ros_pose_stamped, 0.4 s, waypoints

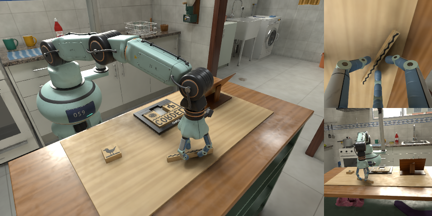R 673 157 38, 1 1 -100, 90 -44 1, 38, tips 0 -27 146, 24 14 146, -23 13 147. Base. Camera 954 -209 496, -65 55 -53, 66 75 -2
pose: {position: {x: 0.6732, y: 0.1571, z: 0.0377}, orientation: {x: 0.849, y: 0.529, z: 0.007, w: 0.000}}
gripper: {position: 0.0381}
thumb: {thumb_x: 0.0000, thumb_y: -0.0268, thumb_z: 0.1461}
index: {index_x: 0.0240, index_y: 0.0140, index_z: 0.1462}
middle: {middle_x: -0.0231, middle_y: 0.0132, middle_z: 0.1465}
base: {forward: 0.0000, left: 0.0000, turn_left: 0.000}

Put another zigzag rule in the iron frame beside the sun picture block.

pose: {position: {x: 0.6733, y: 0.1571, z: 0.0348}, orientation: {x: 0.849, y: 0.529, z: 0.008, w: 0.000}}
gripper: {position: 0.0270}
thumb: {thumb_x: 0.0000, thumb_y: -0.0216, thumb_z: 0.1461}
index: {index_x: 0.0201, index_y: 0.0114, index_z: 0.1462}
middle: {middle_x: -0.0169, middle_y: 0.0098, middle_z: 0.1465}
base: {forward: 0.0000, left: 0.0002, turn_left: 0.000}
